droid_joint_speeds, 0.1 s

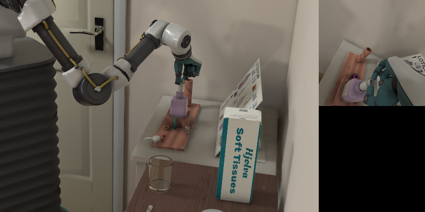R joints 24 26 104 41 -87 -16, 527 -303 156, 0 1 -100, 89 45 1, 6, tips 19 32 105, 18 61 107, 6 45 62, -10 43 55, -22 42 51. Torso joints 291. Base. Camera -581 -1589 823, 56 72 -41, 80 -60 4

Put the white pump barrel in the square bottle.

[0.00, 0.00, 0.00, 0.00, 0.00, 0.00, 1.00, 0.000, 0.000, 0.000, 0.000, 0.000, 0.000, 0.000, 0.000, 0.000, 0.000, 0.000, 0.000, 0.000, 0.000, 0.000, 0.000, 0.004, -0.002, 0.00]
